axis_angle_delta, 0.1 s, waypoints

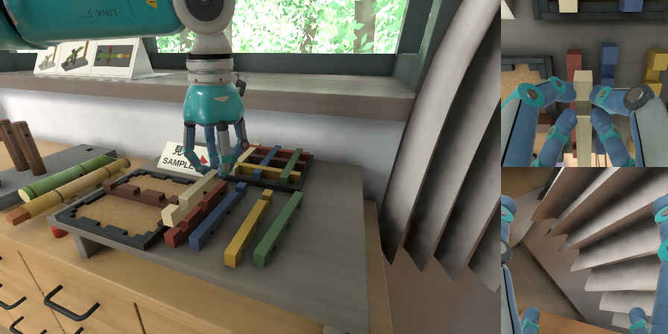R 456 -246 180, 78 18 -59, 20 -98 -4, 126, tips 0 -73 123, 72 0 123, 0 72 123, -72 0 123. L 476 171 152, 1 -1 -100, 64 -77 2, 16, tips 0 13 122, 17 0 122, 0 -16 122, -14 0 122. Base. Camera 167 26 316, 86 26 -44, 29 -96 0

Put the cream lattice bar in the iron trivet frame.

right position: 0.0 0.0 0.0; rotation: -0.70 -0.53 0.48 0.4; thumb: 0.0 0.0 0.0; index: 0.0 0.0 0.0; middle: 0.0 0.0 0.0; ring: 0.0 0.0 0.0
left position: 0.5 10.3 -0.1; rotation: 0.54 0.84 0.00 0.2; gripper: 0.2; thumb: 0.0 -2.1 -1.3; index: -3.0 0.0 -2.0; middle: 0.1 2.9 -1.9; ring: 2.7 0.0 -1.9
base: 0.0 0.0 0.0
